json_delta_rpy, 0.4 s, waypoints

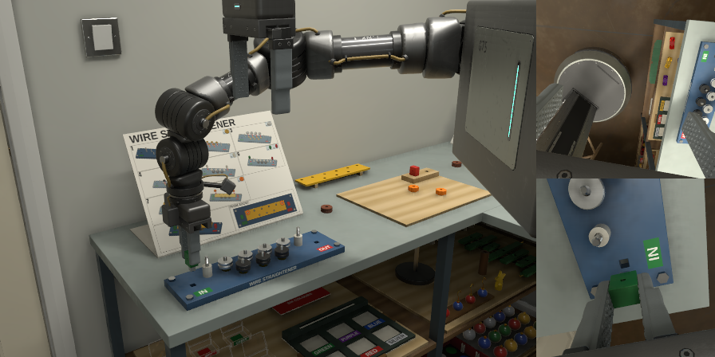R 626 -136 85, 0 0 -100, -62 78 0, 23. L 457 107 443, 0 0 -100, 50 -87 0, 110. Base. Camera 396 734 554, 8 -94 -33, -100 -7 -3

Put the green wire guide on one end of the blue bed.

{"right": {"position": {"x": 0.6, "y": -1.0, "z": -17.8}, "grip": 0.12}, "left": {"position": {"x": -0.3, "y": -0.1, "z": -0.1}}}
